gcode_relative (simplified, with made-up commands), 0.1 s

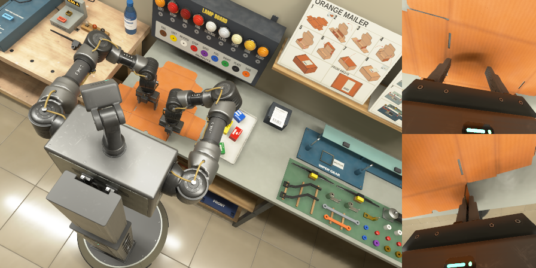R 420 -54 43, 1 1 -100, 2 -100 -1, 2. L 521 123 30, 0 0 -100, 2 -100 0, 80. Base. Camera -244 -242 1369, 48 3 -88, 38 -91 18

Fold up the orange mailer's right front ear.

T1 G91 G1 X0.0 Y0.0 Z0.0 A0.0 B0.0 C0.0 S0.0
T2 G91 G1 X-0.6 Y-0.3 Z0.7 A0.1 B-0.2 C0.0 S80.0
